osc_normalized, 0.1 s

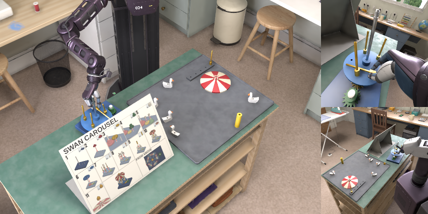R 617 -353 883, 38 22 -90, 51 -86 0, 2, tips 13 28 104, 13 49 105, 5 37 55, -8 34 50, -18 33 45. Base. Camera 1846 -413 2197, -65 19 -74, 28 96 0

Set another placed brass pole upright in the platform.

[-0.071, -0.056, 0.012, 0.000, 0.000, 0.000, 1.00, 0.000, -0.019, 0.004, -0.006, 0.017, 0.004, 0.000, 0.004, -0.009, 0.000, 0.003, -0.008, -0.001, 0.007, -0.005, 0.000, 0.000, 0.000]
